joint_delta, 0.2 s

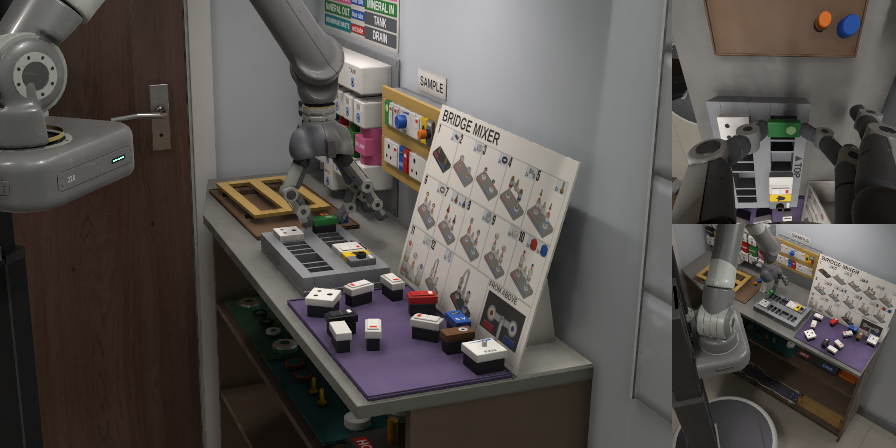R joints -64 40 -11 107 3 37 -5, 371 437 69, 3 3 -100, 76 64 4, 39, tips 0 -32 175, 30 95 176, 0 30 177, -30 99 175. Torso joints 854. Base. Camera 1068 -1284 633, -35 89 -30, 93 36 0

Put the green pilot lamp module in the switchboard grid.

R503512504498505488501485t500516495i500499500m500475492r500500500 B500500500
